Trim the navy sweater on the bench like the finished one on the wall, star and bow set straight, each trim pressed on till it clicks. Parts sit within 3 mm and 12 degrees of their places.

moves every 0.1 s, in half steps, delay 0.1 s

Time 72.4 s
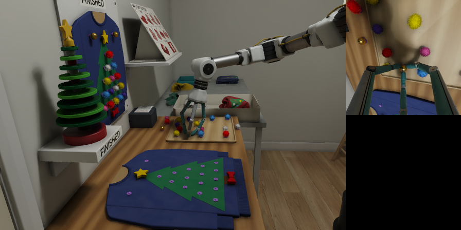C519 R514609505473596490575515435019t500484700i514508700m487508700e616529545

R502486496t500508497i489493496m512493495
R500462496t500511496i486492494m514492494
R493438480500502500500t500508497i489493496m511493496
R479424453500506500500t500506498i491495497m509495497
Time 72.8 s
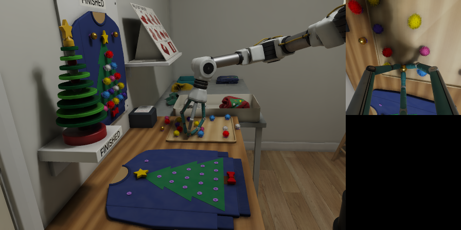C519 R514608505473596490575515435016t500485699i513507699m488507699e616528545

R463432420500510500500
R450450395500516500500
R443470376500518500500
R440486370500520500500
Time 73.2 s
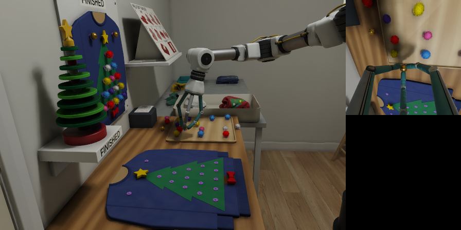C519 R509597495472596491572515432016t500485699i513508699m488507699e608527542

R438492368500520500500
R436496366502520500500
R438498366502520502500
R438498366502520502500
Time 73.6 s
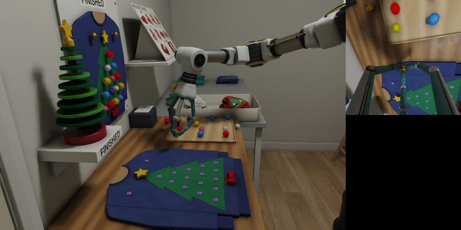C519 R498596474472596494563514424016t500485699i513508699m488507699e591531530

R438498368500520502500
R438498368500520500500
R438498368500518502500
R438496366500518502500
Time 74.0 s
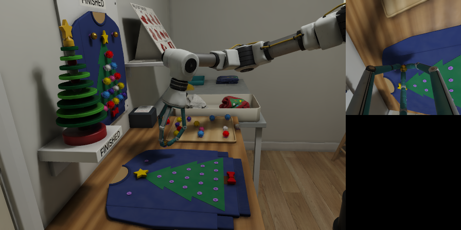C519 R488596453471596498554515417016t500485699i513508699m488507699e575532513

R438498368500518502500
R438496366500520502500
R438498368500520502500
R438498368500520502500
